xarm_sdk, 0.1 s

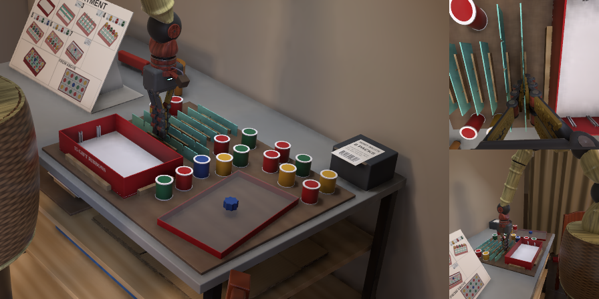R 563 -93 47, 0 0 -100, -99 13 0, 1. Base. Camera -626 -1236 913, 69 54 -49, 64 -76 7
arm.set_servo_cartesian([562.7, -92.6, 46.9, -180.0, -0.1, -97.4])
arm.set_gripper_position(7)
base.move(0.0, 0.0, 0.0)

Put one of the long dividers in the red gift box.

arm.set_servo_cartesian([562.6, -93.1, 66.9, -180.1, -0.1, -97.6])
arm.set_gripper_position(2)
base.move(0.2, 0.0, 0.0)
